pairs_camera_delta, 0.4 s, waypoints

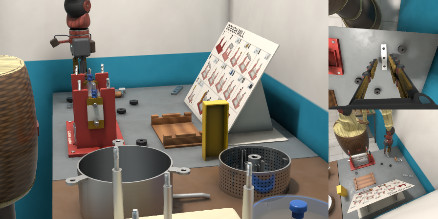R -267 -60 1759, 2 96 29, -30 -27 91, 38. Camera 523, -1 -95 -30

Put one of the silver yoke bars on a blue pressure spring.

position x=-2 y=+31 z=+12 rotation rx=+0.7 ry=-0.6 rz=+0.3
